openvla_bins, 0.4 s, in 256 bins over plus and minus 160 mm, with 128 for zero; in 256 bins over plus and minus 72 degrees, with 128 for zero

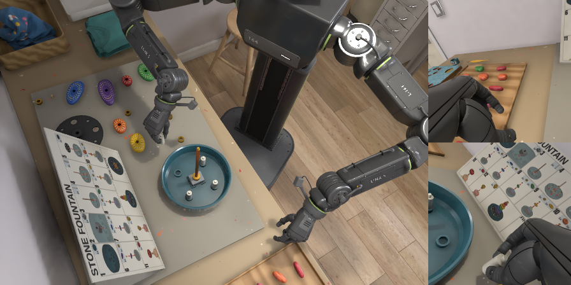R -165 -12 1068, 1 52 85, -61 68 -41, 4, tips 13 27 104, 13 50 105, 6 38 53, -8 35 47, -18 34 43. L 180 250 957, -49 35 80, 32 -78 53, 15, tips 13 -20 104, 13 -59 105, 6 -37 62, -8 -33 55, -18 -33 50. Base. Camera 1068, 7 -47 -88

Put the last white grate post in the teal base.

153 179 137 129 124 122 0 128 128 128 128 128 128 128 128 128 128 128 128 128 128 128 128 128 128 128 128 128 48 128 128 128 128 128 128 128 128 128 128 128 128 128 128 128 128 128 128
